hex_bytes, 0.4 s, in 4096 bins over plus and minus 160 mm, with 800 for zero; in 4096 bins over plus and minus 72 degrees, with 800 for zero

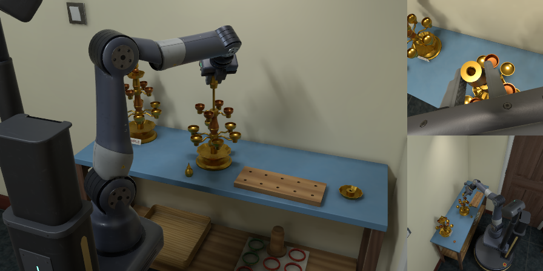R 28 461 1292, -14 74 65, 98 0 21, 29. Base. Camera 774, -1 46 89, 100 1 0

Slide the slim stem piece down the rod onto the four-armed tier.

5ED7FCA52800800800FFF800800800
